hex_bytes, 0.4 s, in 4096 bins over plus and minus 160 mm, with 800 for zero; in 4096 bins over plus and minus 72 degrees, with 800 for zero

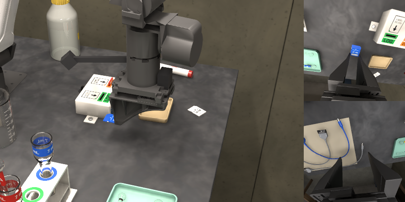R -166 452 173, 0 100 5, 22 -5 97, 75. L -48 520 690, 0 100 -1, 28 0 96, 23. Camera 579, 1 57 82, 100 -2 0

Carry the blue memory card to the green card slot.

8008008008008008000009E17FF7F97FE811C15B56
